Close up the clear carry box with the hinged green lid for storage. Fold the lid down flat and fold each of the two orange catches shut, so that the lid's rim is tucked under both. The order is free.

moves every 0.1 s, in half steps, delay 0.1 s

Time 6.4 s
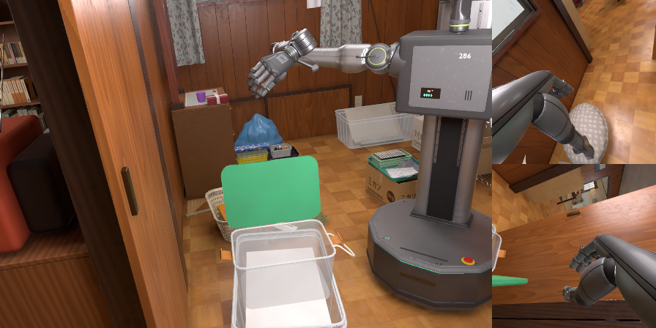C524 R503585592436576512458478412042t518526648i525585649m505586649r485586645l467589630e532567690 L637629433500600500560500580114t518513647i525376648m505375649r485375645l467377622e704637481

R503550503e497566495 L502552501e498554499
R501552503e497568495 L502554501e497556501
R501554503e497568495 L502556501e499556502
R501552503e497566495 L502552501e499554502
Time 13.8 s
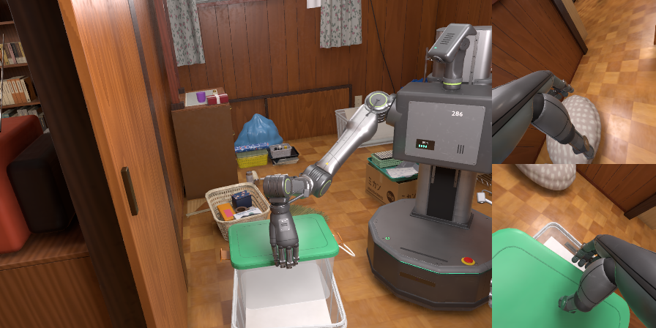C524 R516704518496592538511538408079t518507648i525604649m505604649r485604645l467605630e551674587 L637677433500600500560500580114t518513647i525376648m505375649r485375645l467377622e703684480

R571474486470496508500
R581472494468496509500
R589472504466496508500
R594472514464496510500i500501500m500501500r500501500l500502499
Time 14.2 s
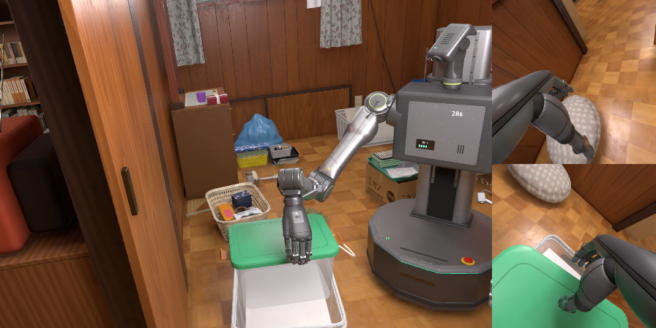C524 R529699515490598520512521403079t518507648i525604649m505604649r485604645l467605630e556685593 L637677433500600500560500580114t518513647i525376648m505375649r485375645l467377622e703684480

R602474523462496509500
R606478529462496509500
R610484536462498509500
R612490539461500511500
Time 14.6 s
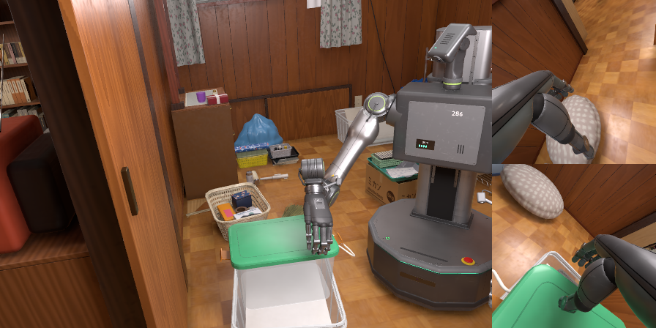C524 R546695518483598496513498401080t518507648i525605649m505605649r485605645l468603631e565700603 L637677433500600500560500580114t518513647i525376648m505375649r485375645l467377622e703684480

R612500543461500511500
R610510544461500511500t500498500i500502500m500502500r500502500l499506498
R601528546464502510500
R589546544465504510500t500498500l499506498
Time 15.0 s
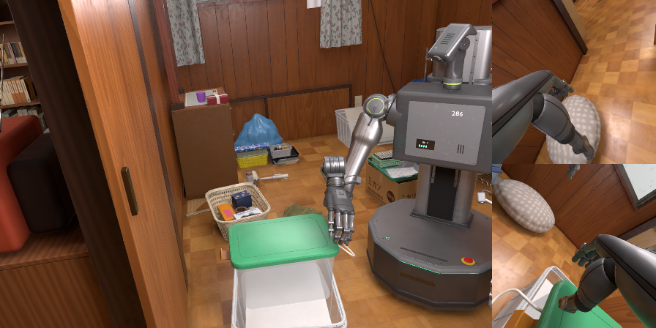C524 R564696525476593473514476404082t518506648i525606649m505606649r485607645l468605630e586716614 L637677433500600500560500580114t518513647i525376648m505375649r485375645l467377622e703684480

R571562543469506511500
R554574542471506512500
R532578539475508513500
R512576535477508512500
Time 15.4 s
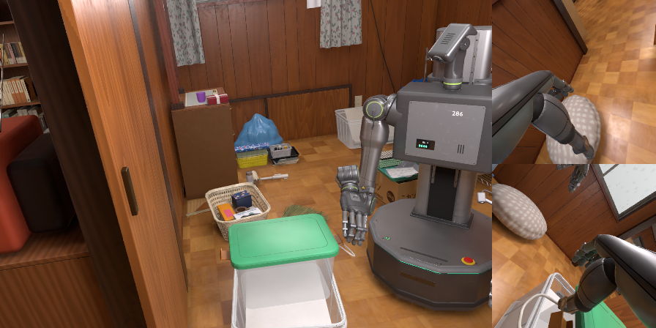C524 R574708531469585458513460409083t518505648i525606649m505606649r485607645l468607630e617728629 L637677433500600500560500580114t518513647i525376648m505375649r485375645l467377622e703684480

R494562527481508513500
R485544522486508512500
R483514516488508511500
R486488510490506512500
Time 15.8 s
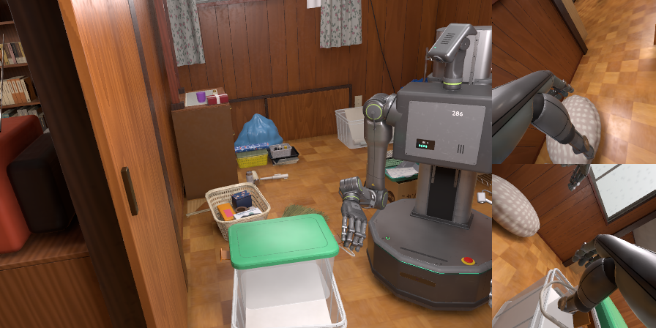C524 R572716535461578452511452413084t518505648i525606649m505606649r485607645l468607630e629730640 L637677433500600500560500580114t518513647i525376648m505375649r485375645l467377622e703685480

R492468506493506510500
R495456503495506509500
R493450502495506509500
R485448500498504508500t497500500
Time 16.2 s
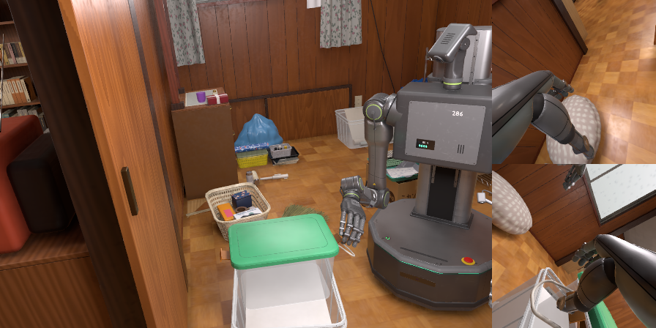C524 R571709535455574450511449415084t521505648i525606649m505606649r485607645l468607630e630730639 L637677433500600500560500580114t518513647i525376648m505375649r485375645l467377622e703685480

R477452499498502506500
R471458497499500504500t496500500
R472470496498500499500t497500499
R478480495497500495500
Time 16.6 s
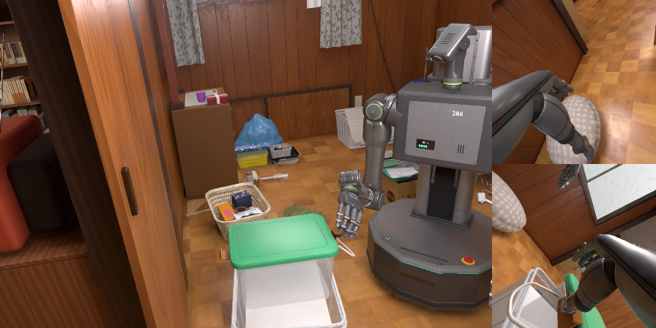C524 R566702535453572450511448415084t517505648i525606649m505606649r485607645l468607630e621729638 L637677433500600500560500580114t518513647i525376648m505375649r485375645l467377622e703685481

R494490492499500489500
R507494492500500485500t501500500
R513496493
R508496496500500494500
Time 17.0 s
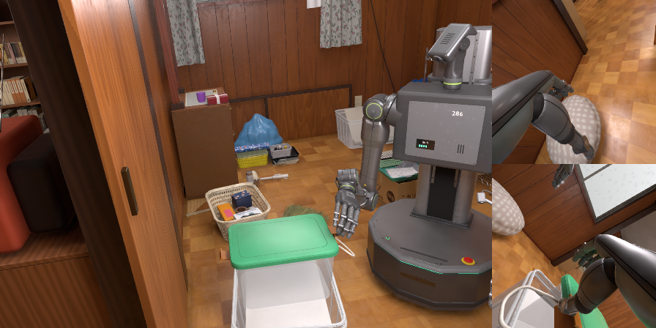C524 R566701533458575450508448415084t517505647i525606649m505606649r485607645l468607630e616729636 L637677433500600500560500580114t518513647i525376648m505375649r485375645l467377622e703685481

hold
hold
hold
R507486490502502488500
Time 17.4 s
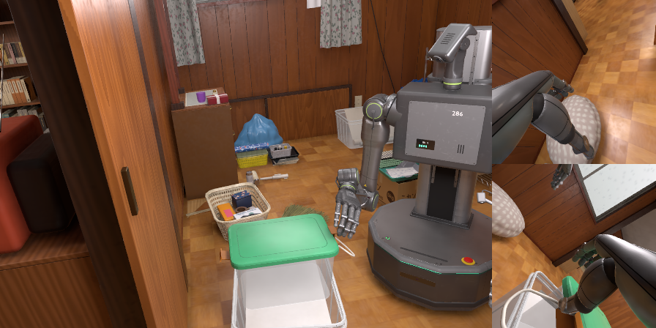C524 R567701533459576450507447415084t517505648i525606649m505606649r485607645l468607630e616729636 L637677433500600500560500580114t518513647i525376648m505375649r485375645l467377622e703685480

R511472476503502476500
R501458456506504468500
R482458444508504467500t500499501i500501500m500501500r500501500
R455462442511504466500t500498501i500502500m500502500r500502500l500504498
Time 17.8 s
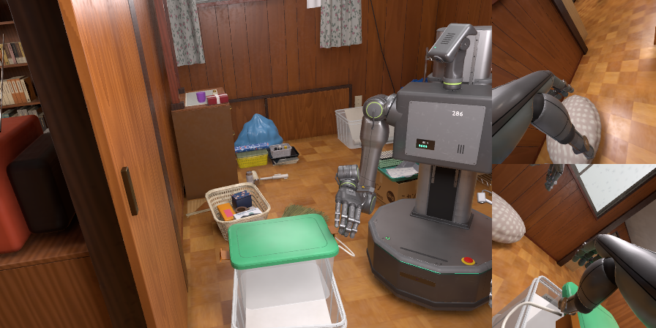C524 R567696527470583453497450414085t518504648i525607649m505607649r485607645l468607630e607726625 L637677433500600500560500580114t518513647i525376648m505375649r485375645l467377622e703685480

R432466448513506466500t500499500i500501500m500501500r500501500l500503499
R412470458513508466500t500498500i500502500m500503500r500503500l499505498
R400474465514510467500t500498500i500503500l499506498
R392480471514514467500
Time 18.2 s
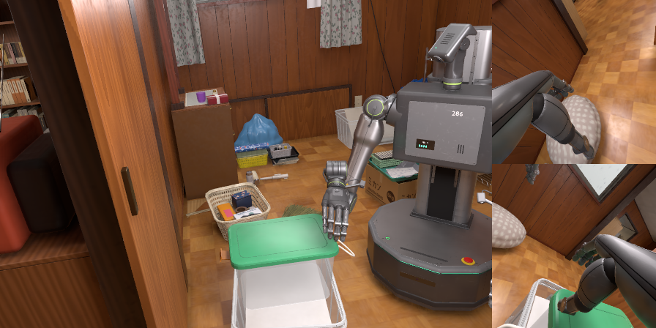C524 R555692519487591461484459410090t517502648i525609649m504610649r485610645l468609629e579715619 L637677433500600500560500580114t518513647i525376648m505375649r485375645l467377622e703685481

R389482474514518467500
R389486478514520469500
R390488483513522471500t500498500i500501500m500502500r500502500
R390490489511526470500l500501500
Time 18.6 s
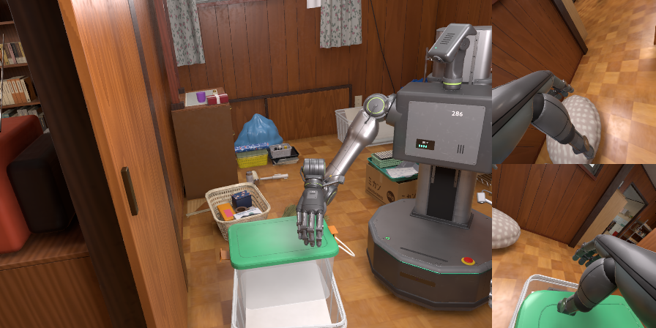C524 R536690515502596471467473409093t517501648i525611649m504611649r485611645l467613627e559700616 L637677433500600500560500580114t518513647i525376648m505375649r485375645l467377622e703685480

R391492494511528472500
R394492499511530472500
R398494504510530474500i500501500m500501500r500501500l500501500
R401496509508532473500
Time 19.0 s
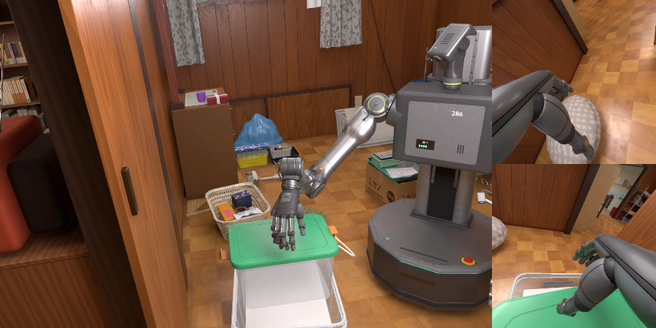C524 R518689514515596476449487415095t517499648i525612649m504612649r485613645l467614627e548688615 L637677433500600500560500580114t518513647i525376648m505375649r485375645l467377622e703685480

R404498512508532475500i500501500
R407498517506534475500
R408498520505536476500t500499500i500501500m500501500r500501500l500502499
R411500525505536476500i500501500
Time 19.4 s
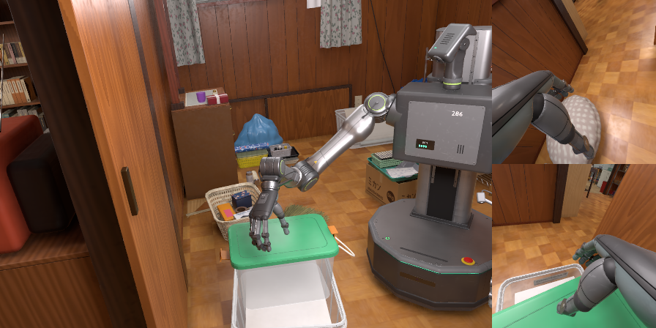C524 R502689517526594477432501427096t517499648i525613649m504613649r485614645l467613628e541679615 L637677433500600500560500580114t518513647i525376648m505375649r485375645l467377622e703685480

R412500527503536476500
R415504530503536478500
R415506530501538477500t501498500i500502500m500502500r500502500l499504498
R419510533500538479500
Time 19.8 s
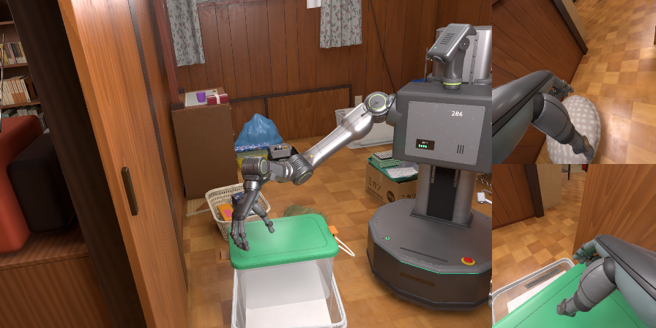C524 R487690521535590472419513443099t518497648i525614649m504614649r485615645l468612628e536671615 L637677433500600500560500580114t518513647i525376648m505375649r485375645l467377622e703685480

R419512533500538479500
R422518535500536479500t500499500
R424522535498536479500t500498500i500502500m500502500r500502500l499505498
R429528535498536479500
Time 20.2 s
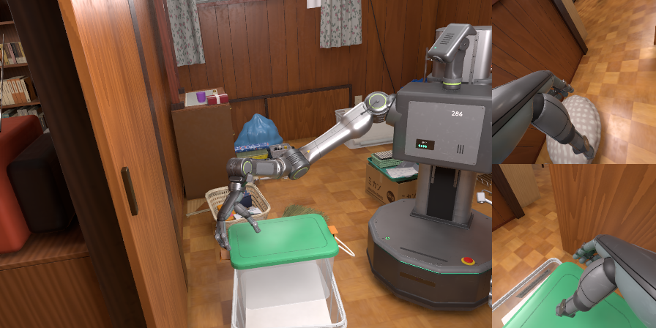C524 R473692526540584464411526462103t518495648i525616649m504616649r485616645l467613627e533665615 L637677433500600500560500580114t518513647i525376648m505375649r485375645l467377622e703685480

R433534534496536478500t500498500m500502500r500502500l499505498
R439540534497536476500t500498500i500501500m500502500r500502500l500503498
R450546535495534475500
R465554533494532471500
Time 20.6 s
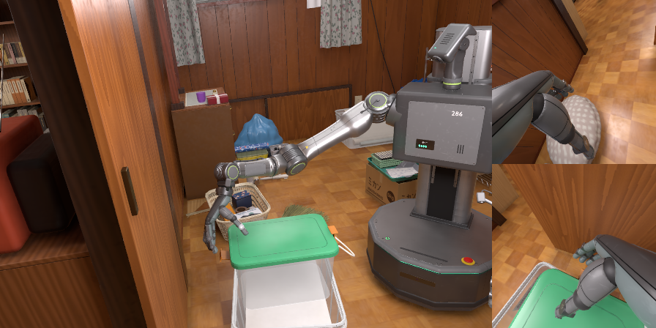C524 R462699532544577453410539480108t518492648i525618649m504618649r485619645l467616626e531659613 L637677433500600500560500580114t518513647i525376648m505375649r485375645l467377622e703685480

R476556530496528472500
R488540519498520480500
R497516510499510491500l499504498
hold
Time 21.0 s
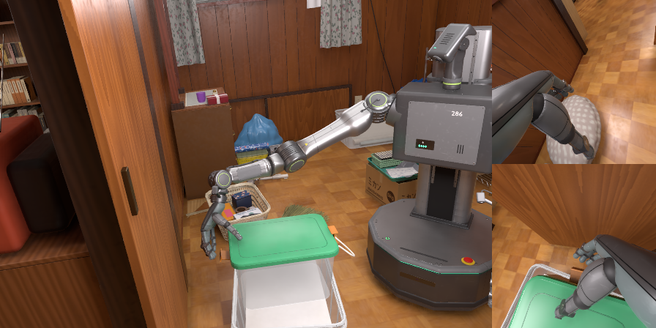C524 R458707535547569445414551490108t518492648i525618649m504618649r485619645l468615626e530656611 L637677433500600500560500580114t518513647i525376648m505375649r485375645l467377622e703685480

hold
hold
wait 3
R506496502
hold
